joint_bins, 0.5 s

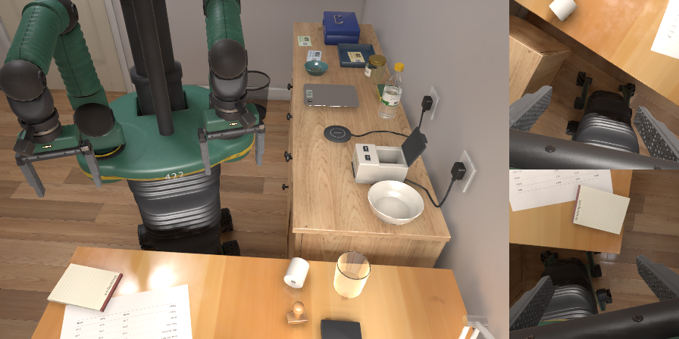R joints 0 -3 -5 100 0 83 -5, 390 -225 259, 0 0 -100, 0 -100 0, 110. L joints -6 4 3 90 0 86 9, 428 141 271, 0 0 -100, 0 -100 0, 110. Torso joints 473. Base. Camera 1094 18 868, -72 19 -67, 25 97 0

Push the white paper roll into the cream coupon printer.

128 128 128 128 128 128 128 255 138 148 123 125 128 112 89 223 128 128 128 128
